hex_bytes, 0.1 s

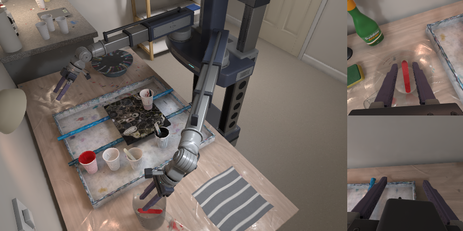R -578 780 901, -59 64 -49, -50 18 85, 80. L -103 817 364, -57 79 -20, -33 0 94, 32. Camera 957, 0 72 69, 100 0 0

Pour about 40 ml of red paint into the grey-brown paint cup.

8008008008008008000008558237927EE8D87EE183
